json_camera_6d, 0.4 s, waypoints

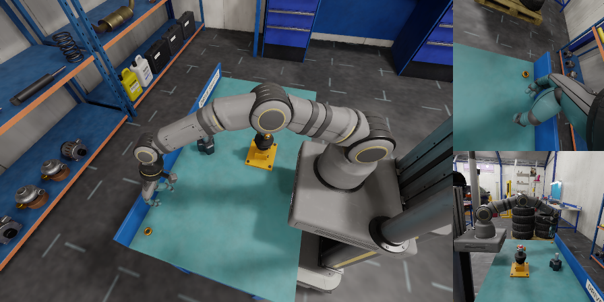R -202 149 684, 37 42 83, -75 66 0, 46, tips 12 10 104, 18 68 105, 3 69 105. Base. Camera 747, -4 -59 -81
{"arm": {"position": [-0.202, 0.149, 0.684], "rotation": [0.554, 0.621, -0.554, -0.747, 0.664, -0.003], "gripper": 0.046, "thumb": [0.012, 0.010, 0.104], "index": [0.018, 0.068, 0.105], "middle": [0.003, 0.069, 0.105]}, "base": [0.000, 0.000, 0.000]}

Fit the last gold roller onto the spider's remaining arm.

{"arm": {"position": [-0.274, 0.259, 0.699], "rotation": [0.747, 0.610, -0.263, -0.657, 0.622, -0.426], "gripper": 0.046, "thumb": [0.012, 0.010, 0.104], "index": [0.018, 0.069, 0.105], "middle": [0.003, 0.069, 0.105]}, "base": [0.000, 0.000, 0.000]}
